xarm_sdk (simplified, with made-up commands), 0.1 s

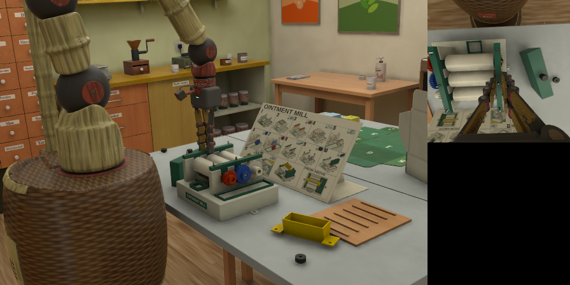R 385 50 857, 0 0 -100, -9 100 0, 13. Base. Camera -219 -1152 1254, 44 85 -28, 88 -47 -6
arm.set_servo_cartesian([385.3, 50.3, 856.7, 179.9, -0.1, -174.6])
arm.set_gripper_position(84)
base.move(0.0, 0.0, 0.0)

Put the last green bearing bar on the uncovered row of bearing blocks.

arm.set_servo_cartesian([385.5, 50.4, 856.3, 180.0, -0.1, -174.6])
arm.set_gripper_position(156)
base.move(0.1, 0.0, 0.0)
